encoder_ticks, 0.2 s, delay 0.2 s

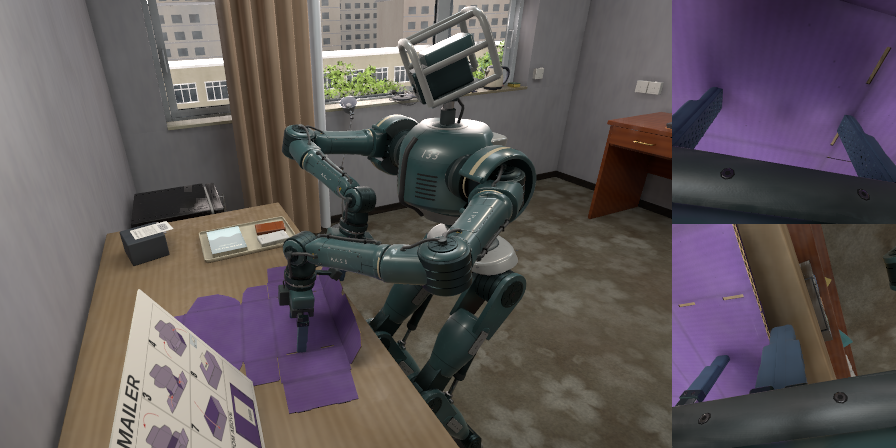R joints 99 5 -105 110 80 -80 28, 363 42 860, 27 -4 -96, -94 18 -27, 0. L joints 83 33 -93 90 79 -78 47, 515 137 815, 12 -2 -99, 19 98 0, 110. Torso joints 320. Base. Camera 719 863 1437, -35 -83 -43, -91 41 -4
3178,2101,858,3299,2954,1135,2364,0,2987,2427,989,3077,2943,1156,2587,110,320,0,0,2048

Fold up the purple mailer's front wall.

3143,2224,856,3300,2850,1264,2311,0,2973,2423,982,3067,2936,1171,2583,110,319,0,0,2048
